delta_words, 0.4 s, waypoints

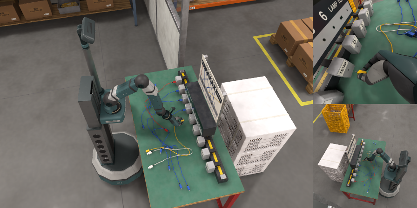R 176 1826 1206, 66 54 53, 25 50 -83, 1, tips 18 35 124, 16 57 126, 6 45 63. Base. Camera 1874, -2 80 60, 100 2 0

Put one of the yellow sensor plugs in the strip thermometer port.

R right 11 down 11 away 1 tipaway 0 close 1t501517494i504480492m500501499 B501500500
